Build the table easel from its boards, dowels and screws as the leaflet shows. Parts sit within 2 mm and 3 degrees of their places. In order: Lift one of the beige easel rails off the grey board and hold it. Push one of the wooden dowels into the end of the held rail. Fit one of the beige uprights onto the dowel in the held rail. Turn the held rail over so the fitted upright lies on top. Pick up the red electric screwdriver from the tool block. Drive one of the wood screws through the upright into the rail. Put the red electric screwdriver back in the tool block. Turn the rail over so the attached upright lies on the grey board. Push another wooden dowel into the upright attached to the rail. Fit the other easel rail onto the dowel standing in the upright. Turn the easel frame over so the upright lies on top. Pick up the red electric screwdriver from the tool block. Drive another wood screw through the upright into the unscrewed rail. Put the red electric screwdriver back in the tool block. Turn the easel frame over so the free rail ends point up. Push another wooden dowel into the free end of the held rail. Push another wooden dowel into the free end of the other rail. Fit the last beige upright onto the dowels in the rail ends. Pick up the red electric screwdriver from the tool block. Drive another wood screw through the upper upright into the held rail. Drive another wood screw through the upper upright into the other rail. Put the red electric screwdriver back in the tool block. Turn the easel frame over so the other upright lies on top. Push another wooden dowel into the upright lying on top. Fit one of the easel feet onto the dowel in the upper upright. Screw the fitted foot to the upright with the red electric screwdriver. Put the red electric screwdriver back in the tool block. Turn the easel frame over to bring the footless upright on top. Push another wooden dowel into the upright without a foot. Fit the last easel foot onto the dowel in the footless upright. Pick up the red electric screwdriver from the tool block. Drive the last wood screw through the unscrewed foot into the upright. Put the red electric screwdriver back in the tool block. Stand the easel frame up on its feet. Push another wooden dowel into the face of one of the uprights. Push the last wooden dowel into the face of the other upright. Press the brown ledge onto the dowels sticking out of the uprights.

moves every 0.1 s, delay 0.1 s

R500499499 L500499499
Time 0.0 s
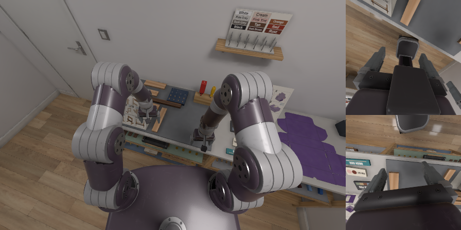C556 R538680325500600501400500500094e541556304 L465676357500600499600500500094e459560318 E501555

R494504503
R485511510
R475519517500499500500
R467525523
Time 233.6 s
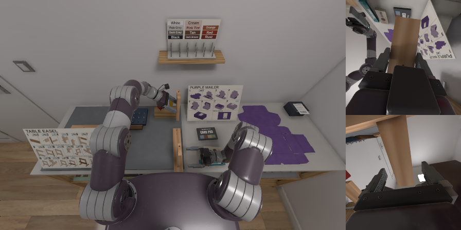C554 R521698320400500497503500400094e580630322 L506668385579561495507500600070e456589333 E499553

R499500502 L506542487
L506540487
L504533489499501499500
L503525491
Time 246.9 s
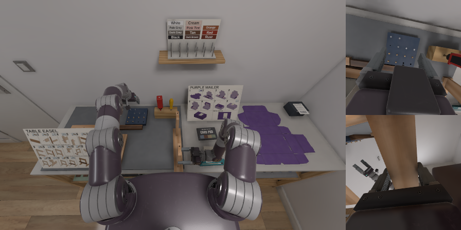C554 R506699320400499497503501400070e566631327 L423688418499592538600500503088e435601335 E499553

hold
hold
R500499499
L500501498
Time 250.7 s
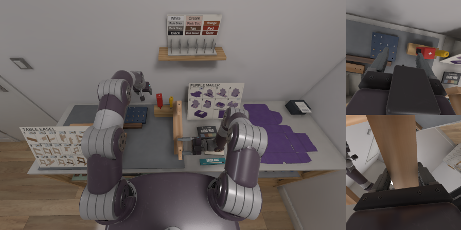C554 R506682331400501497503577436070e563613329 L456660416498590544600500503076e456575327 E499553

R500505524531500500500 L547509496502500500496
R499504526530501501500 L533517497
R499504527530501501500 L517521498502500499500
R499504527530501500500 L505516499
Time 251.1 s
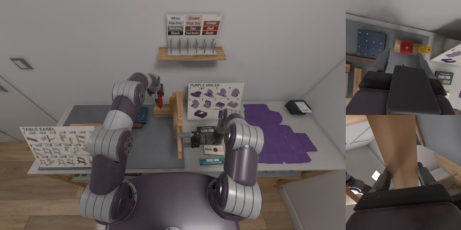C554 R506684343400501497501598478070e560617330 L473666415498589546600501503072e464580328 E499553

R499504528531500500500 L500508498
R499504527530500500500 L499501498
R499504527530501501500
R499504526529501501500
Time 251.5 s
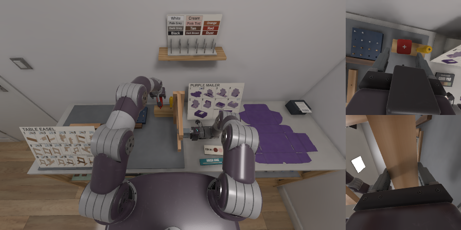C554 R506687355400501497500596527070e559624330 L474669415498588547600500503072e464581328 E499553

R499504525528501500500
R499503524529501500500
R499503523528501501500
R499503520527501501500
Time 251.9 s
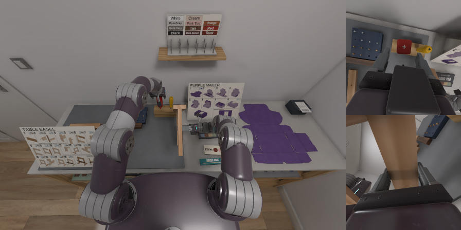C554 R505689367400501497499573569070e557633330 L474669415498588547600500503072e464581328 E499553

R499503518528501501500
R500503515528500501500
R500504511526500501500
R499506508526501501500
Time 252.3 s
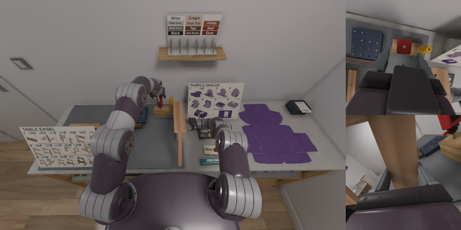C554 R505692375400501496497532595070e556643329 L474669414498588547600500503072e464581328 E499553

R499508505524501501500
R499509502515501501500
R499509500505501501500e499519496 Le500502501
R499506499
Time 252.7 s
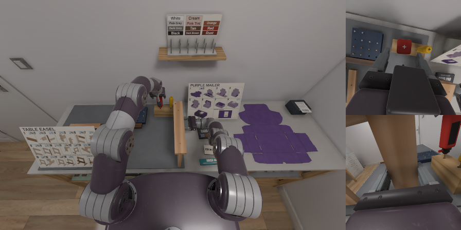C554 R505696377400501497497498600070e556653325 L474669415498588547600500503072e464581328 E499553

R500503498
R500501498
hold
hold
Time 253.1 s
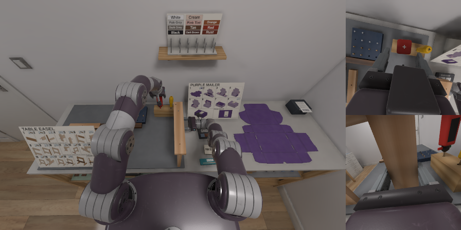C554 R505697378400500497497499600070e556655325 L474668415498588547600500503072e464580328 E499553

hold
R499501498
Re500500501
R499497498e500500501
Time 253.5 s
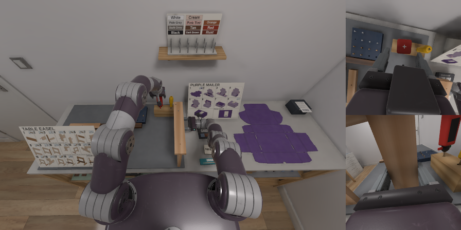C554 R505697378400500497497499600070e556655326 L474668415498588547600500503072e464580329 E499553

Re500501499
hold
R500497498
hold
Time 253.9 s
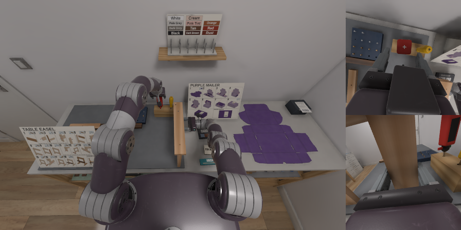C554 R505698378400500497497499600070e556656325 L474669415498588547600500503072e464580328 E499553

hold
hold
hold
hold
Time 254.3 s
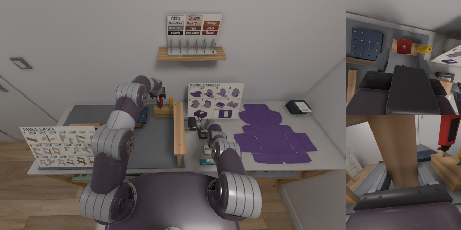C554 R505698378400500498498499600070e556656325 L474669415498588547600500503072e464580329 E499553

hold
hold
L500507503500498500500
L500516508500495500500
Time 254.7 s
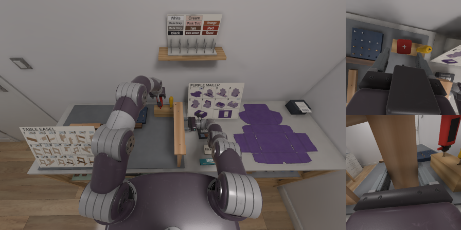C554 R505698378400500498498499600070e556656325 L474670416498588547600500505072e464582329 E499553

L499523511501494500500
L499526513501494500500
L499525512501496500500
L498522510
